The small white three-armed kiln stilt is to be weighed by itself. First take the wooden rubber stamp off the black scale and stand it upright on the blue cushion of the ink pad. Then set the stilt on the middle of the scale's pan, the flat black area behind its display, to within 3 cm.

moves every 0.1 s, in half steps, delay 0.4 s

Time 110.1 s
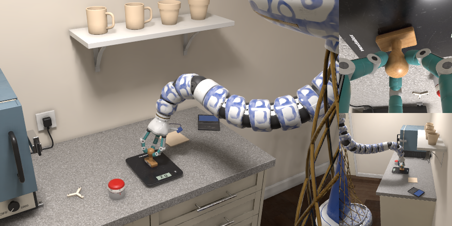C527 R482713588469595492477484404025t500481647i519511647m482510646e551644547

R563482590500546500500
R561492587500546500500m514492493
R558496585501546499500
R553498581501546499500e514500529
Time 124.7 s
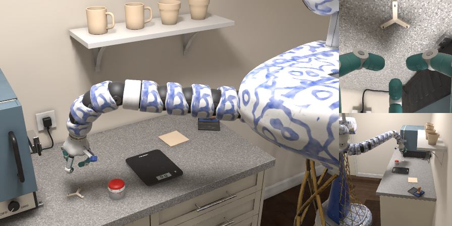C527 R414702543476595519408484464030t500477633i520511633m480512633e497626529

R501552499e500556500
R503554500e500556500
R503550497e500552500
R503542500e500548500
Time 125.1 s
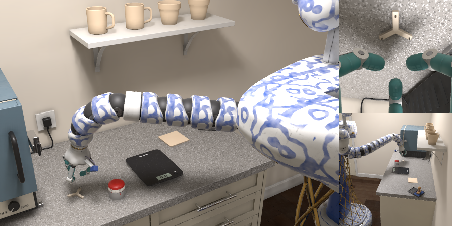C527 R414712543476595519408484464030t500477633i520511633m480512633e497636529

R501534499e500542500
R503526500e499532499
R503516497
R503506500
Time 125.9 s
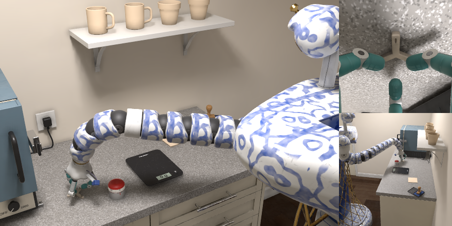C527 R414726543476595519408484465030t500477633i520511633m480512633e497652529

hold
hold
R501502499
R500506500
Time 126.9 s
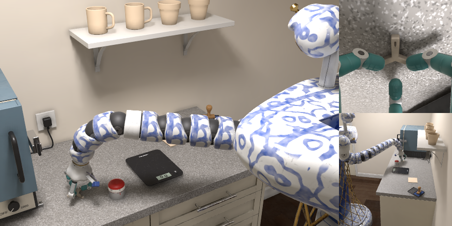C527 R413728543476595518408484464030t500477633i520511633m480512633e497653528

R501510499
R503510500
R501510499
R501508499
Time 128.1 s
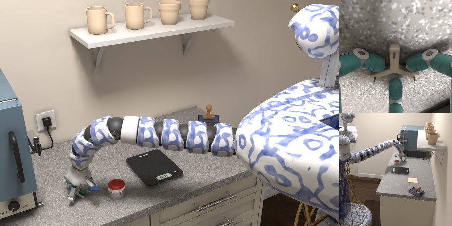C527 R413733543477596517408485464029t500477632i520511632m480512633e494657525

R501498499
Rt500504500i496498500m504497500
Rt500505500
Ri496498500m504497500
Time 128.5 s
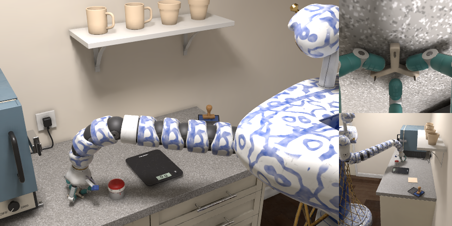C527 R413732544477596517408485464030t500477632i520511633m480512633e495656525

Rt500504500i496497500m505498500
Rt500503500i496497500m505498500
Rt500503500i496497500m505498500
Rt500504500i495498500m505497500
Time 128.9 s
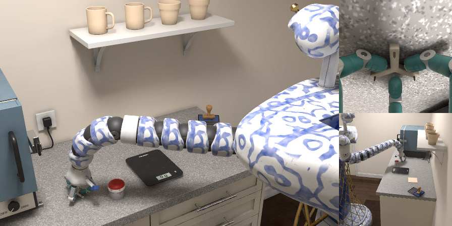C527 R413733543477596517408485464023t500481632i517510633m483509633e495656525

Rt500504500i495498500m504497500
Rt500500499i499500499m501499499
R503500500t500501498i496498497m504498496
Rt500503497i494496495m507497494
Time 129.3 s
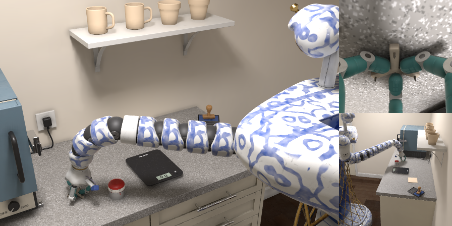C527 R413733543477596517408485464013t500484633i513507633m488507633e495656525

hold
Rt500504498
hold
R501500499m508497495
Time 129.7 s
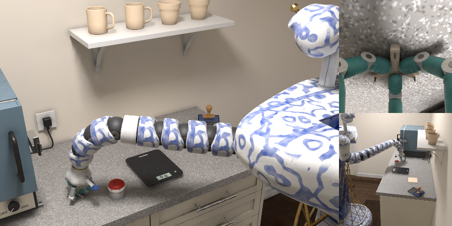C527 R413733544477596517408485464012t500485632i512507633m488506633e495656525

Ri493497495
Rm508496494
Ri492497495
hold
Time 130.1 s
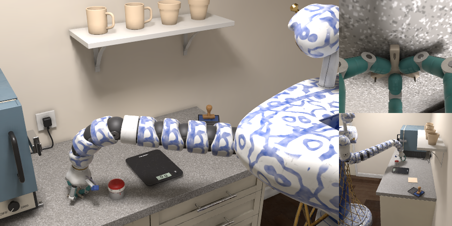C527 R413733544477596517408485464012t500485632i512506633m488506633e495656525

Rm509496494
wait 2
R503496497
R503484497e500486500
R501466499e499468501
R503446500e500450500
R503436500e499438501
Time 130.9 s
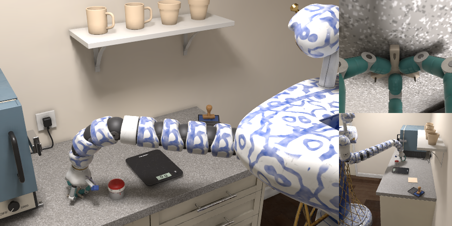C527 R412733544477596517408485464012t500485632i512506633m488506633e494657525

R503428497e500432503
R503430497e500432503
R503434500e499438501
R504442501e499442501
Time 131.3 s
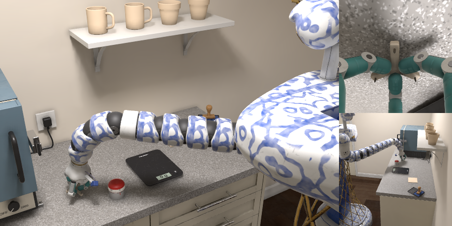C527 R412728544477596517408485464011t500486632i512506633m489506633e494652525

R503446500e499448499
R503458500e499458499
R504474498e500474500
Re501490499
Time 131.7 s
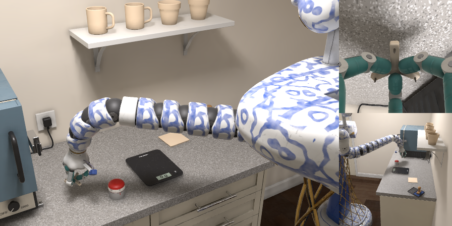C527 R412714543477596517408485464011t500486632i512506633m489506633e494640525

Re500498497
R501496499
Re500500503
hold
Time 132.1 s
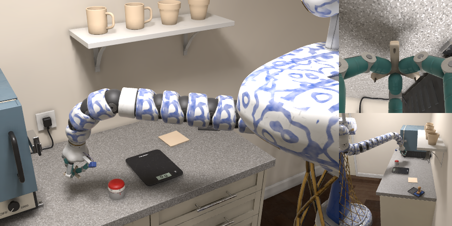C527 R412708544477596517408485464011t500486632i512506633m489506633e494632525

hold
R504498504
R509498508e507548507
R517498511e516576509
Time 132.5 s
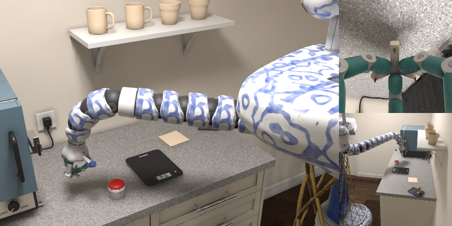C527 R412708544477596517408485464011t500486632i512506633m489506633e494631525

R526502511e520584508
R527506512i491498495m509497494e520566511
R524504512e516542512
R530504518e519538521
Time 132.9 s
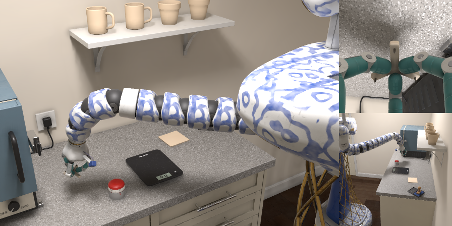C527 R413707544477596517408484464011t500486632i512506633m489506633e495633526

R545504528e531550529
R559506539e543558533
R573508545e552564527
R579508550e553560523
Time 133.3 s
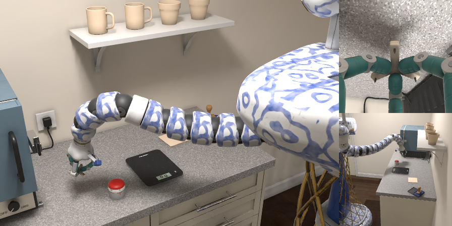C527 R417708546477596517408485464011t500486632i512506633m489506633e498646527

R586508554e556558514
R592508560e558550511
R598510565e561544505
R605512569e565530504
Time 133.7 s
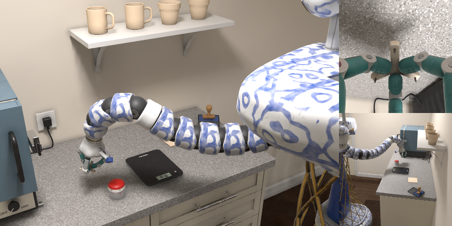C527 R427709553476596518408484464011t500486632i512506633m489506633e506656531

R610510573e568516501
R615512573e568510495
R615508576e558512491
R614516575e545520493
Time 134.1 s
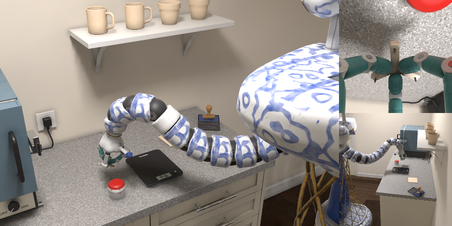C527 R443710564476595517408483464011t500486632i512506633m489506633e517667533

R612522573
R599540564501500496500
R581552551
R553562531
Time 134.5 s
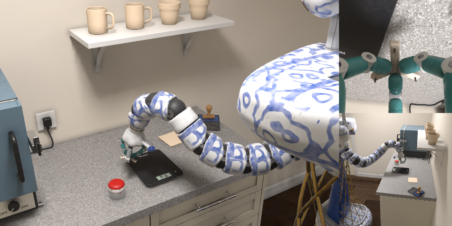C527 R463712578476595517408483464011t500486632i512506633m489506633e529670531

R527558515
R509540503
R501522499
hold
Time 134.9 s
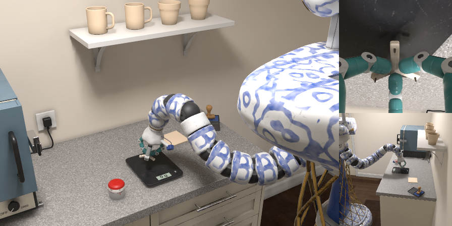C527 R480720589476596517408483464011t500486632i512506633m489506633e535676531

hold
hold
hold
hold
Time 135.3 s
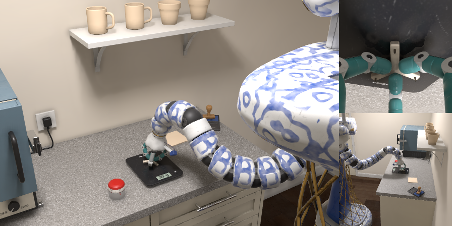C527 R482726590477596517408485464011t500486632i512506633m489507633e538682531

R500500497
hold
R499500499
hold
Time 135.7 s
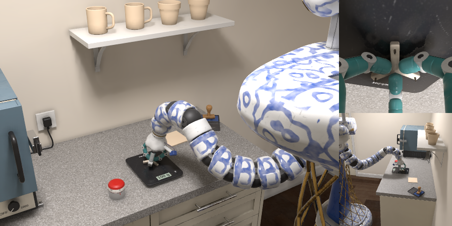C527 R482726590477596517408485464011t500486632i512506633m489507633e538682531

hold
Rt500502499i491499495m510497493
hold
R500502497
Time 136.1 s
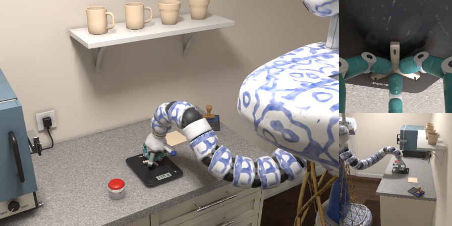C527 R482727590477596517408485464011t500486632i512506633m489507633e538682531

R500504497
R500506497
R501508499
R501510499
